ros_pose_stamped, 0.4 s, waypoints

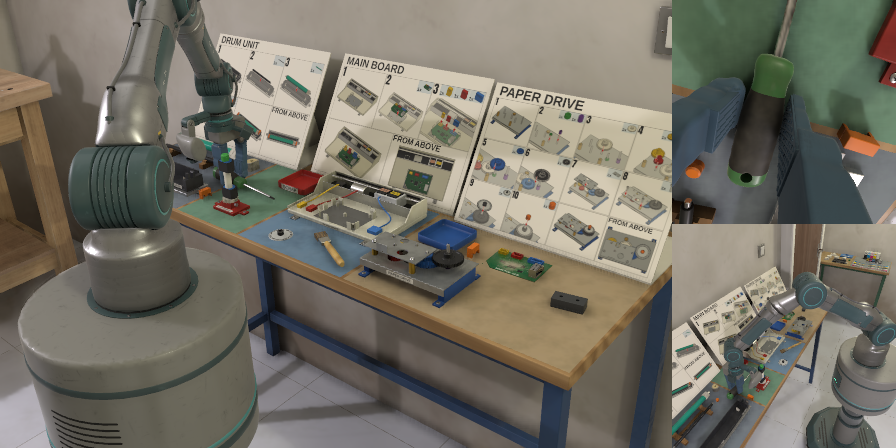R 655 172 21, 0 0 -100, -92 39 0, 31. Base. Camera -819 -651 741, 83 31 -46, 32 -94 -6
pose: {position: {x: 0.6547, y: 0.1715, z: 0.0212}, orientation: {x: -0.554, y: 0.833, z: -0.002, w: 0.001}}
gripper: {position: 0.0308}
base: {forward: 0.0000, left: 0.0000, turn_left: 0.000}

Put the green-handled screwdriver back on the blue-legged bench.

pose: {position: {x: 0.6547, y: 0.1722, z: 0.0183}, orientation: {x: -0.554, y: 0.832, z: -0.001, w: 0.003}}
gripper: {position: 0.0180}
base: {forward: 0.0000, left: 0.0001, turn_left: 0.000}
